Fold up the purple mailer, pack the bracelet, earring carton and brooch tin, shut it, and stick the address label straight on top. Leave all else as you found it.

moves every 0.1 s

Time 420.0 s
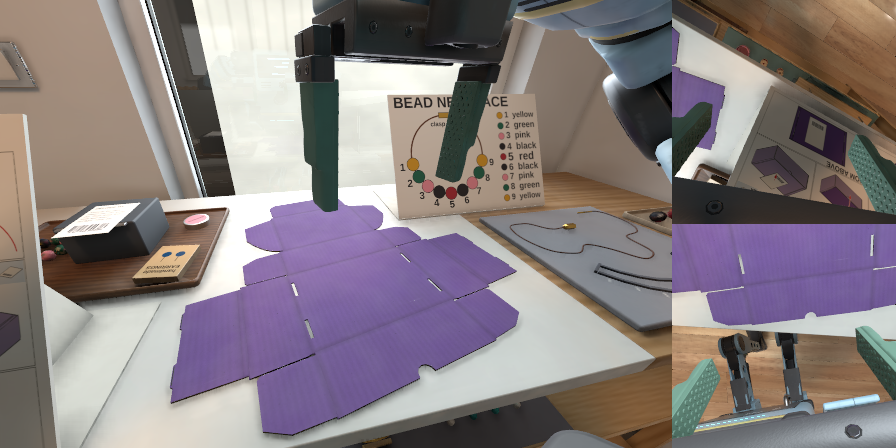C530 R514516294500600501588500547110e580499309 L444521260499600500412499453110e393504217 E472530

hold
R500498500 L500498500
R501492499e501491497 L500492499e501489495
R501485498e503483496 L501485499e502481493
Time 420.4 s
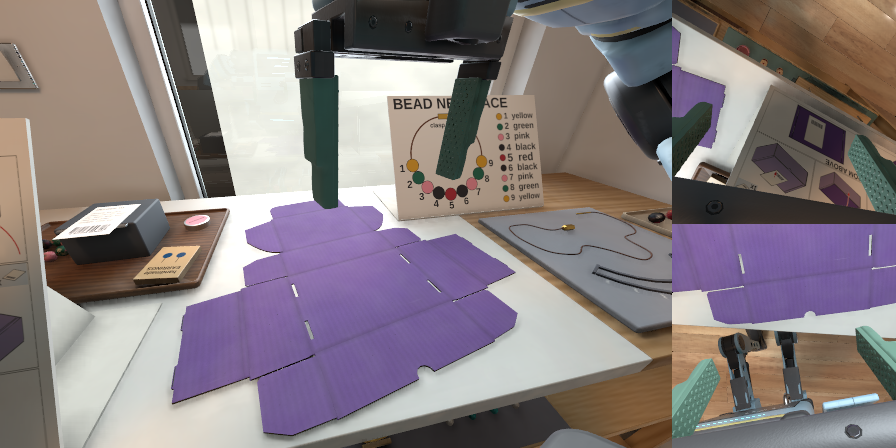C530 R514515295500600501588500547110e580500309 L444521260499600500412499453110e393504217 E472530

R501479498e503478495 L501479498501500500500e503477494
R500475500501500500500e500478495 L501475499e504477497
R500474500e499477495 L500474500e505477497
R500478500e500479496 L500477500e504478498
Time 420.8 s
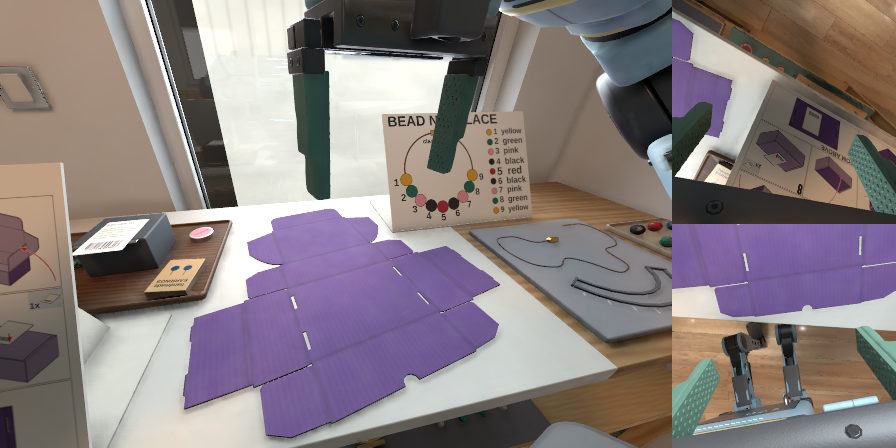C530 R513515297499600502588500547110e579499310 L443520262499600500412500453110e393503217 E472530

R500478500e501479496 L500478500e503478497
R500479500e501479496 L500479501e503479497
R499481500e501480497 L499482501e502480497
R499480501e501479497 L499481500e502479497
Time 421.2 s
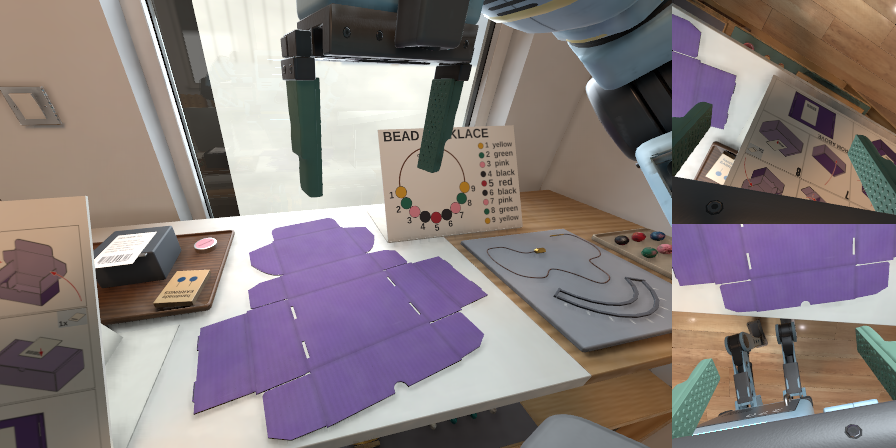C530 R511516300500600502588500547110e577501311 L441521266499600500412500453110e393505219 E472530

R500478501e502478496 L500478500e503478497
R500479500e502479496 L500478500e504478498
R500480500e501480496 L500479501e503479498
R500481501e501481497 L499481501e503480498
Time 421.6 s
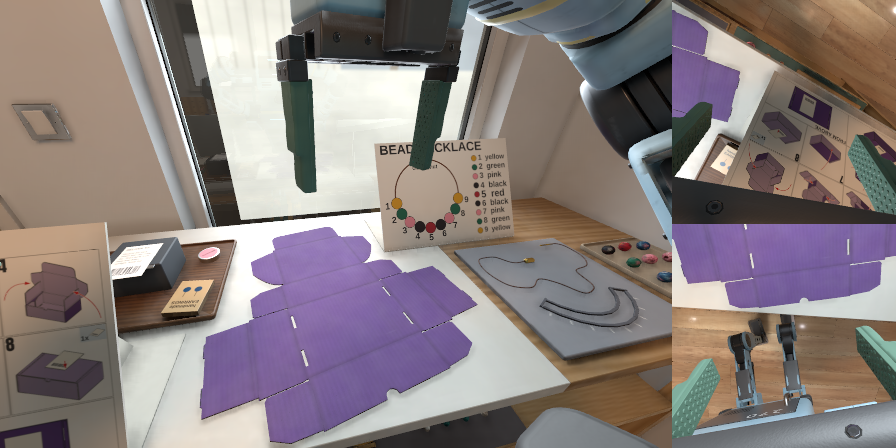C530 R510516302499600502588500547110e577500312 L440521268499600500412500453110e393505220 E472530

R500482501e501481497 L499482501e502481498
R499485501499500500500e502482498 L500486501e501482498
R499492501e502488500 L500492501e500488499
Le500495500
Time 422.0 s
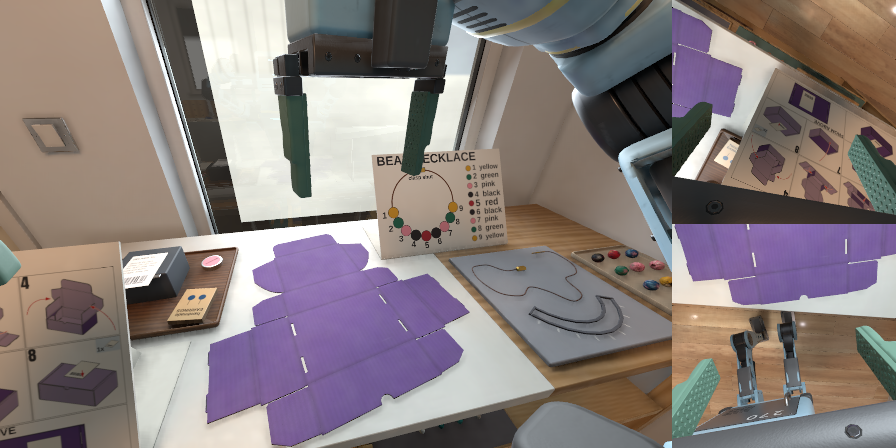C530 R509518304500600501588500547110e576501313 L439523270499600500412500453110e392505221 E472530

L499500500499500500500
hold
hold
hold
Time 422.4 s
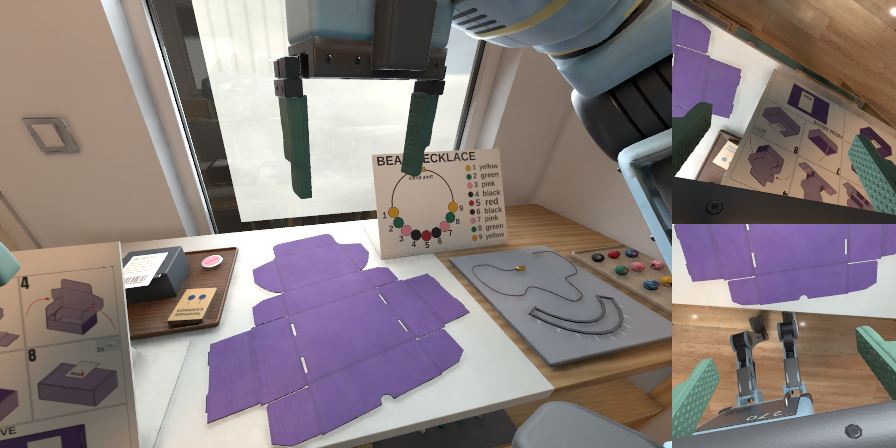C530 R509518304500600501588500547110e576500313 L439523270499600500412499453110e392505221 E472530

L500500500
B499497501
B498494501
B497490502
B496487503
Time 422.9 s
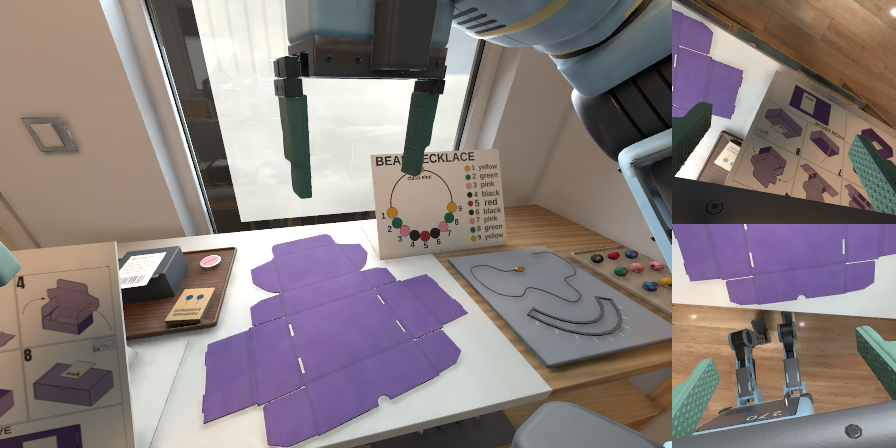C530 R509518304500600501588500547110e577500313 L439523270500600500412499453110e392505221 E472530

B496484504
B495481505
B494478505
B493475506
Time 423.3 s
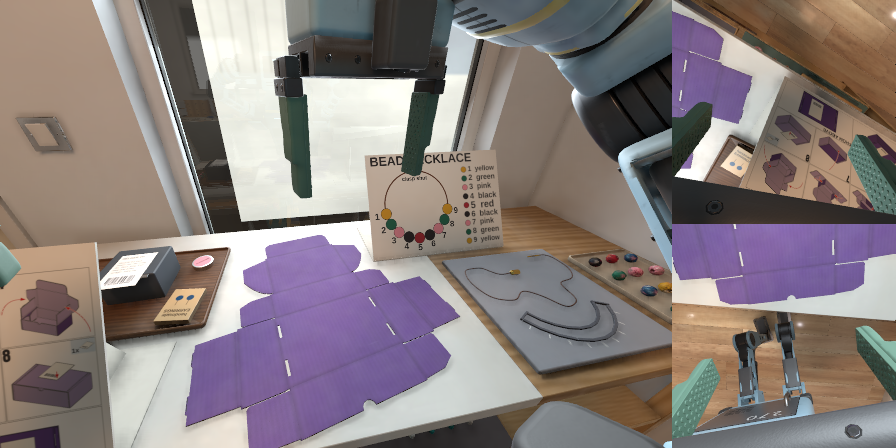C530 R509518304500600501588500547110e577500312 L439523270500600500412499453110e392505221 E472530

B492472507
B491470507
B491468507
B490466508
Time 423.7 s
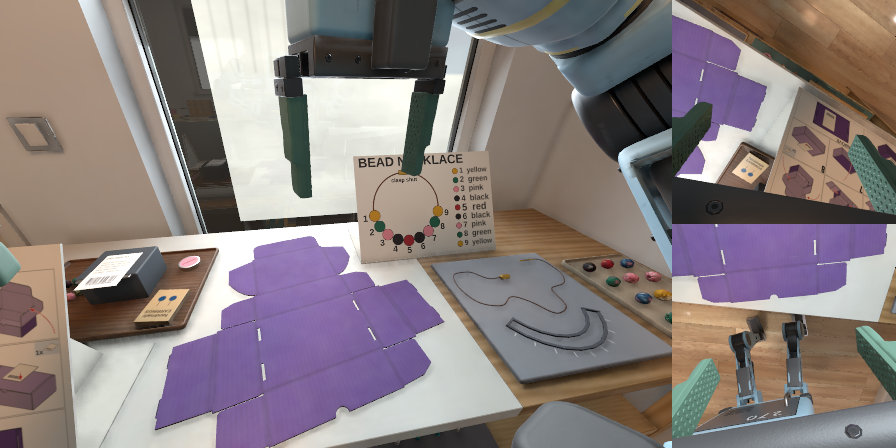C530 R509518304500600501588500547110e576500313 L439523270499600500412499453110e392505221 E472530

B490464509
B490463509
B489462509
B489461509
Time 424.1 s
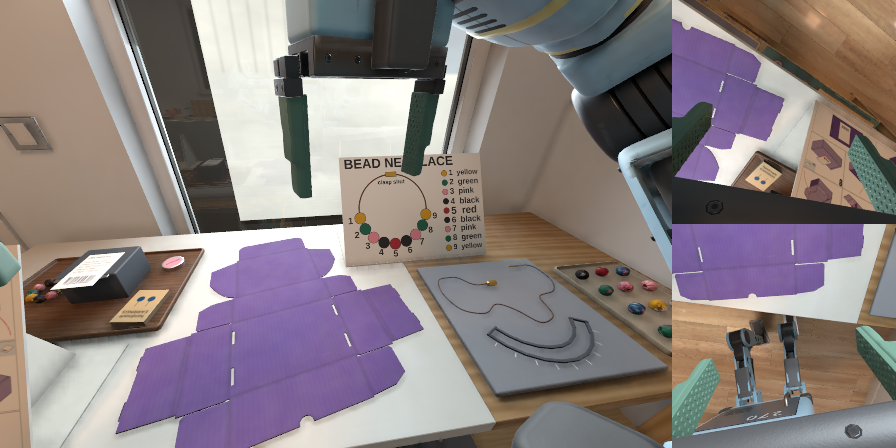C530 R509518304500600501588500547110e576500312 L439523270499600500412499453110e392505221 E472530

B489460510
B489460510
B489461510
B489461509
